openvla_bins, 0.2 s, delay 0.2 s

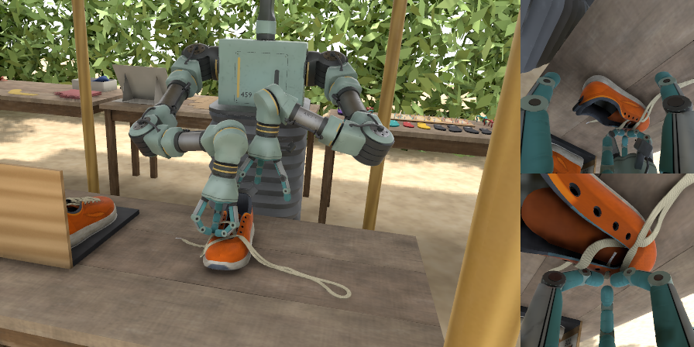R -116 150 1040, -19 97 15, 3 16 -99, 11, tips 0 -14 133, 12 7 132, -12 6 132. L -2 42 1153, -12 95 28, 89 23 -39, 142, tips 0 82 147, 70 -41 147, -71 -41 147. Base. Camera 535, 5 -95 -32

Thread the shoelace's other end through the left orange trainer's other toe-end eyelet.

128 122 126 128 128 128 26 128 128 128 128 128 128 128 128 128 128 128 128 128 128 128 255 128 128 128 128 128 128 128 128 128 128 128 128
